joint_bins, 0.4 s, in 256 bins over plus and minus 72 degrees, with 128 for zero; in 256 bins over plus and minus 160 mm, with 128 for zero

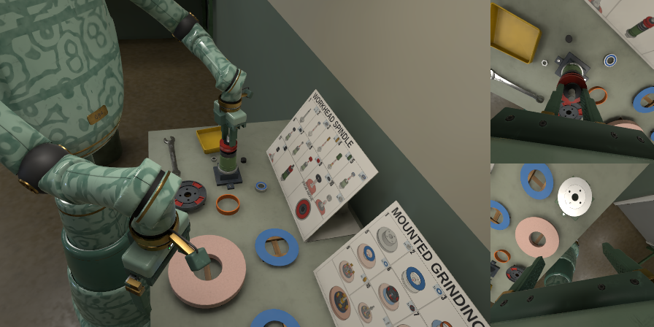R joints 30 -10 10 89 96 158 100, 469 -238 278, 0 0 -100, 0 -100 0, 110. L joints 17 47 -43 103 77 -102 -51, 344 296 165, -1 0 -100, 86 -52 -1, 32. Torso joints 605. Base. Camera 684 -469 811, -25 70 -67, 92 39 6

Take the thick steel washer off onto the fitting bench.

128 128 128 128 128 128 128 255 135 133 128 138 141 116 139 0 128 128 128 128
